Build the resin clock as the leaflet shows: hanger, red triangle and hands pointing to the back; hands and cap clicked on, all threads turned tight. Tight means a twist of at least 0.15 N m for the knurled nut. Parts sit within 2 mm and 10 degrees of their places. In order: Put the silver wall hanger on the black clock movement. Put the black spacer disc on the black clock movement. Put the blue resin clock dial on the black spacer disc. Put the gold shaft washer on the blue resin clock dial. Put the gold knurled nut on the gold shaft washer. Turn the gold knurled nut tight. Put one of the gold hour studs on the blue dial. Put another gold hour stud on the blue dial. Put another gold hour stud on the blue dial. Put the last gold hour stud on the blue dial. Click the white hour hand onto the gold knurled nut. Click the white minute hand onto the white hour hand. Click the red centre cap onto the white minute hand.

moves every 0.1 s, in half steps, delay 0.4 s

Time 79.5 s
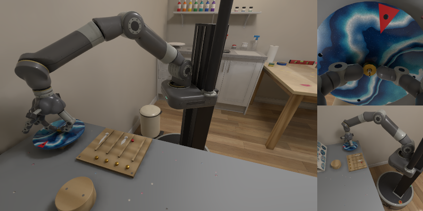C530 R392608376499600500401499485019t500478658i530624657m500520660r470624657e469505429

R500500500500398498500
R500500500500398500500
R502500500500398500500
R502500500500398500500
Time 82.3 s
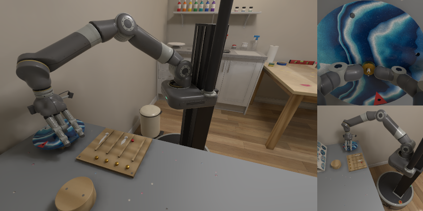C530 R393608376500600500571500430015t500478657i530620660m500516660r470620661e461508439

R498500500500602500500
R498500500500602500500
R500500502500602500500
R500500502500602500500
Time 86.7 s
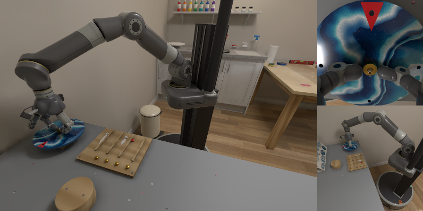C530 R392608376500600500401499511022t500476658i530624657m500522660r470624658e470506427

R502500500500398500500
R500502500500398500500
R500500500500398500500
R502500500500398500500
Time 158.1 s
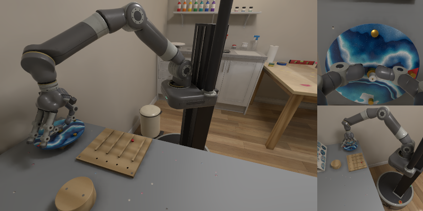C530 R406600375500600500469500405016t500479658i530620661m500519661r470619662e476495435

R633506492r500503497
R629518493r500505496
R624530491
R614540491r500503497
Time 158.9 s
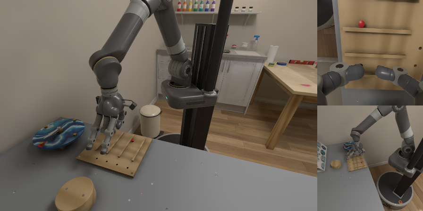C530 R462606371499600500469500405016t500479658i530625657m500518660r470625657e502477439

R506502501
hold
R498500500
hold
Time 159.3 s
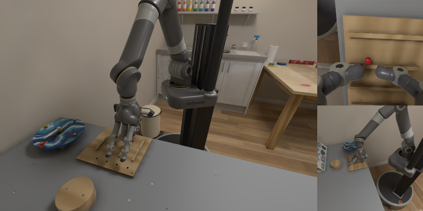C530 R474612370500600500469500405016t500479658i530625657m500518660r470625657e505477437

hold
R498506500
R498514500
R500520500
R500522502
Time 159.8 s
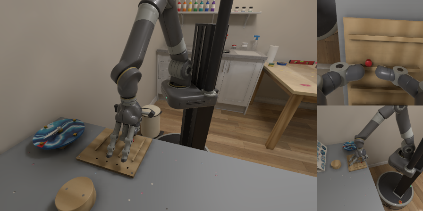C530 R474612370500600500469500405016t500479658i530625657m500518660r470625657e505477437

R500516502
R500510500
hold
hold
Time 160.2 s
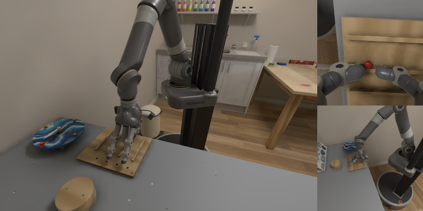C530 R474614370500600500469500405016t500479658i530625657m500518660r470625657e503478436

hold
Rt500505500m500495500
hold
Rt500505500m500495500
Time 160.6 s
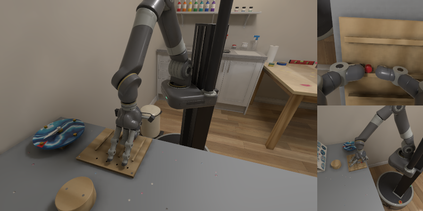C530 R474617370500600500469500405016t500479658i530625657m500518660r470625657e502479435

Rt500504500m500495500
Rt500504500m500495500
Rt500499500m500499500
Rt500500498i500497502m500497498r500496503
Ri500495504r500493506
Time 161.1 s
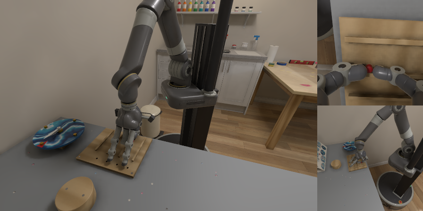C530 R474617370500600500469500405006t500484658i530625657m500513660r470625657e502479435

Rt500503498i500493506m500496498r500493506
Rt500503499i500493505r500494505
Ri500492506r500493505
Ri500494504
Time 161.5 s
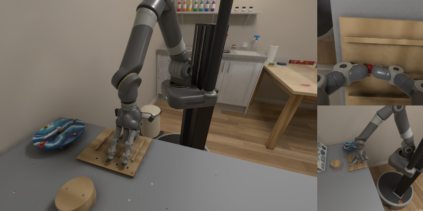C530 R474617370500600500469500405005t500484658i530622659m500512660r470622659e502479435

Ri500496503r500495503
R500498500
R500492500
R494478501
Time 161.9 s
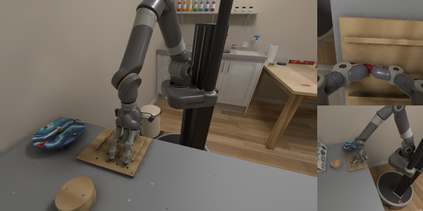C530 R474617370500600500469500405005t500484658i530614665m500512660r470614665e502479435

R482460501
R460448503
R432444504
R408446507
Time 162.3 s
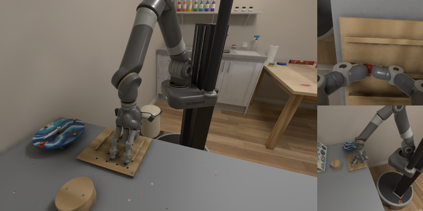C530 R473616370500600500469500405005t500484658i530611667m500512660r470611667e503478436

R394452507500500498500
R383464507
R379480508
R377492508
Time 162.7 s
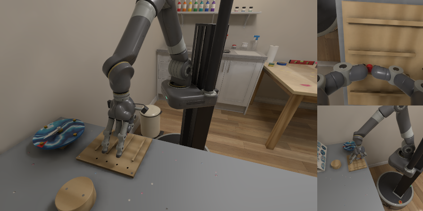C530 R462604371500600500469500405005t500484658i530611668m500512660r470611667e502477440

R377498508500500500500
R376502509
R374504509
R379506508
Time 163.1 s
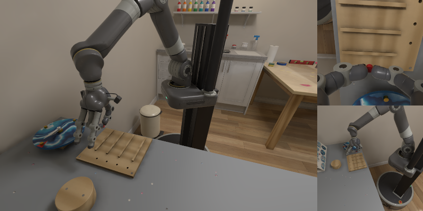C530 R437597373501600500469500405005t500484658i530611668m500512660r470611667e490483439

R392508508498500500500
R416508505
R446508504
R472504503
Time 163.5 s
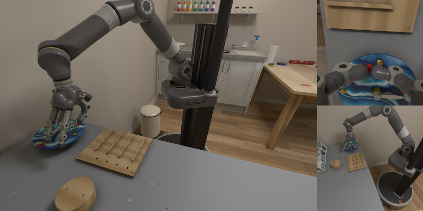C530 R409598375502600500470500405005t500484658i530611668m500512660r470611667e475495436

hold
hold
hold
hold
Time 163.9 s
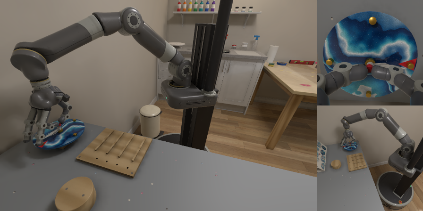C530 R393599376502600499470500405005t500484658i530611668m500512660r470611667e467504434

hold
R500506498
R502510498500500502500
R502510498
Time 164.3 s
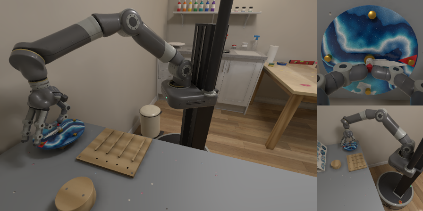C530 R392599376502600499470500405005t500484658i530611668m500512660r470611667e467504434

R500508500
hold
hold
hold
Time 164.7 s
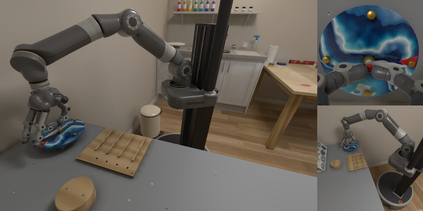C530 R392601375501600499470500405005t500484658i530611668m500512660r470611667e467504434

R500500500
R500496500
R500492500
R500490502
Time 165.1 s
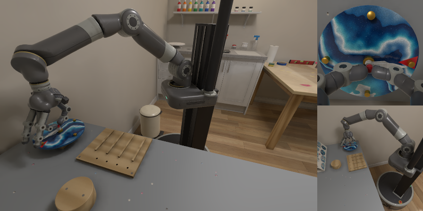C530 R392601375500600499470499405005t500484658i530611668m500512660r470611667e467504434

hold
R498498500
hold
hold
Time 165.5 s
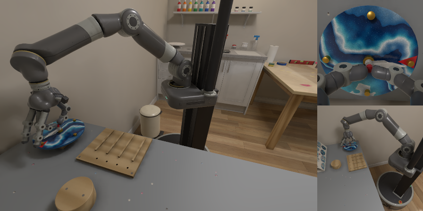C530 R392600375501600499470499405005t500484658i530611668m500512660r470611667e468504434

R500504502
R500510502498500502500
R500510500
R500506500
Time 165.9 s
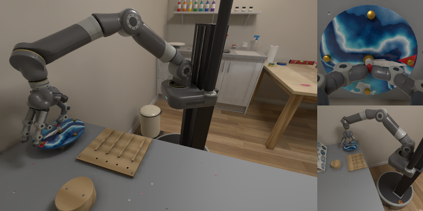C530 R392600375501600499470499405005t500484658i530611668m500512660r470611667e467504434

hold
hold
hold
R502500500
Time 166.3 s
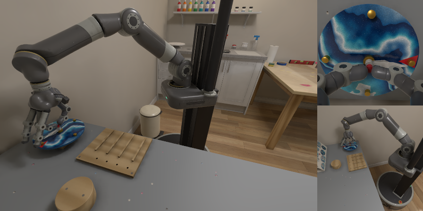C530 R392601376499600499470498405005t500484658i530611668m500512660r470611667e468503434

R502496500
R500492500
R500490500
hold
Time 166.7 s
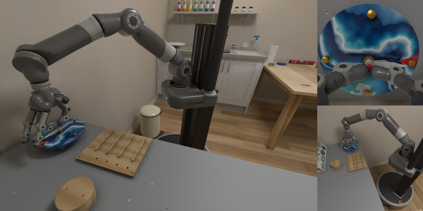C530 R392601376500600499470498405005t500484658i530611668m500512660r470611667e468503434

R500498500
hold
hold
hold
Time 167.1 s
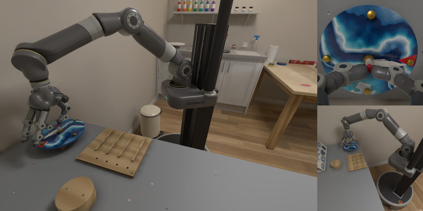C530 R392600376500600499470498405005t500484658i530611668m500512660r470611667e468503434

R500502502498500502500
R502506502
R502508502498502502500
R500510500
R500508500
R500504500
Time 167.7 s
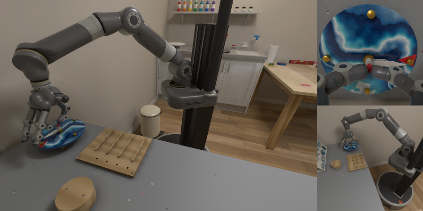C530 R392600376499600498470498405005t500484658i530611668m500512660r470611667e468502435

hold
hold
hold
hold
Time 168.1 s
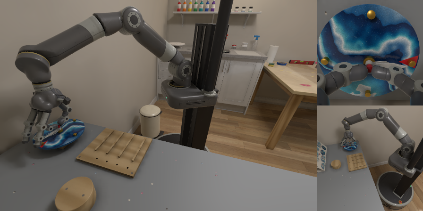C530 R392602376498600497469497405005t500484658i530611668m500512660r470611667e468502435

R500502500
hold
hold
R500508500
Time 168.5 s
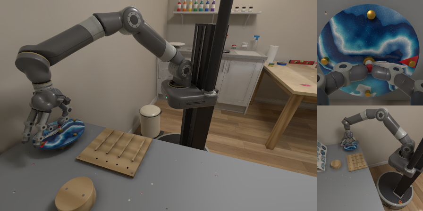C530 R392602376498600497469497405005t500484658i530611668m500512660r470611667e468502435

R500514500
R500520500
R500522500
R500522500
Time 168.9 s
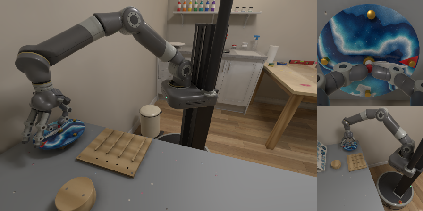C530 R392602376498600497469497405005t500484658i530611668m500512660r470611667e468502435

R500520500
R500512500
R500506500
R500502500
R500498500
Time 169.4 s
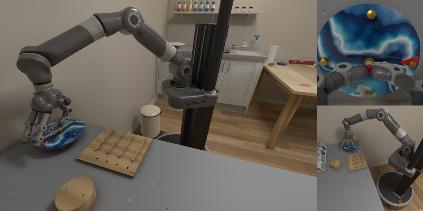C530 R392602376497600497469496405006t500484656i530611668m500513659r470611667e468502435

hold
hold
R500498500t500502499m500497498
Rt500501500m500499500
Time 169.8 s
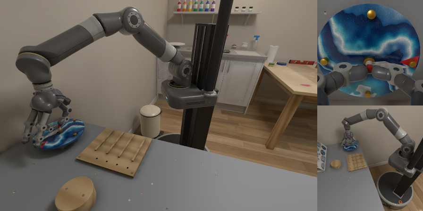C530 R392602376498600497469497405005t500484658i530611668m500512660r470611667e468502435

R500496500t500499500m500501500
Rt500497500m500502500
R500494500t500496500m500504500
R502488500t500491500i500505496m500510500r500505497
R506466499t500485500i500509493m500516500r500509494
R510440498i500511492r500510492
R519414494i500508494r500508494
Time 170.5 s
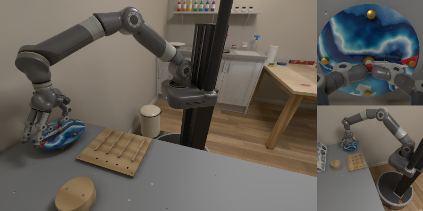C530 R392601376498600497469497405008t500483658i530611668m500514660r470611667e468502435

R529398491502500498500i500505496r500506495
R537388489504500497500
R539386489504500497500i500503497
R536394487504500497500r500503497
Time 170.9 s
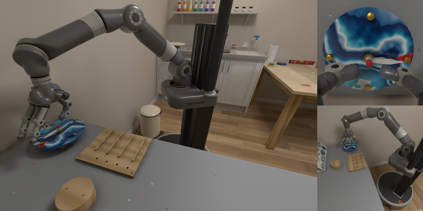C530 R394592375498600497469497405035t500470658i530621660m500528660r470620661e473497436

R533410490i500503497
R523440492
R513466496502500498500i500504496
R504488499
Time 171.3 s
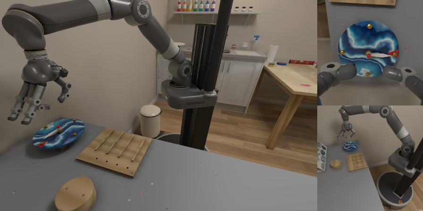C530 R402567373498600499469498405040t500467658i530622659m500530660r470622660e480491436

R500498500502500498500
hold
Ri500503497
hold
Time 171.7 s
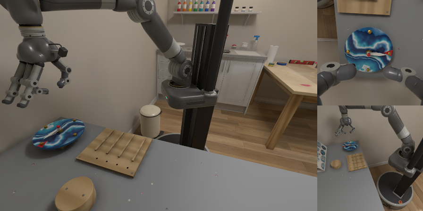C530 R406555371499600499469499405040t500467658i530622659m500530660r470622659e482489435

Ri500503497
Ri500505496
hold
Ri500503497
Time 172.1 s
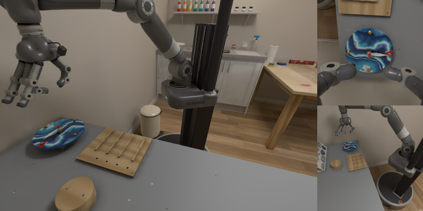C530 R406556371500600500469500405040t500467658i530621660m500530660r470622659e482490435

hold
hold
hold
hold
hold
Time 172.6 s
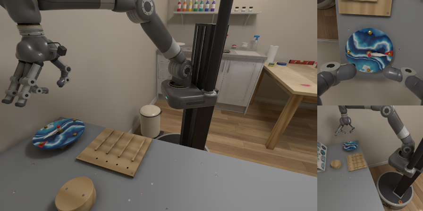C530 R406556371500600500469500405040t500467658i530625657m500530660r470622659e482490435

hold
hold
hold
hold
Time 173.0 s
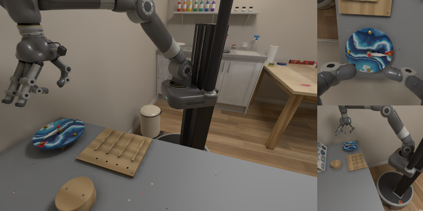C530 R406556371500600500469500405040t500467658i530625657m500530660r470622659e482490435

hold
hold
hold
hold
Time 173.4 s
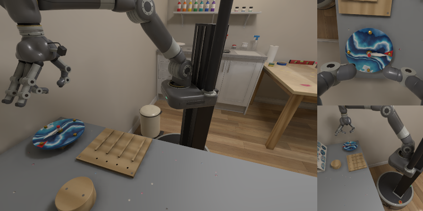C530 R406556371500600500469500405040t500467658i530625657m500530660r470622659e482490435

done
